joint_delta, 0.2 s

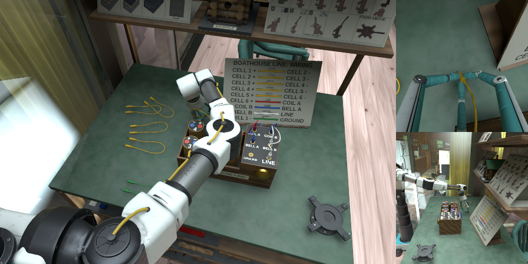R joints 78 27 -92 51 -110 63 -19, 772 -219 36, 34 -12 -93, -64 -76 -14, 9, tips 0 -11 199, 10 5 200, -10 5 200. Torso joints 449. Base. Camera -65 -389 992, 60 14 -78, 19 -98 -3

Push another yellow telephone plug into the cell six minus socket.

R518464459474482516249491t500504499i493497498m507497498 B500500500
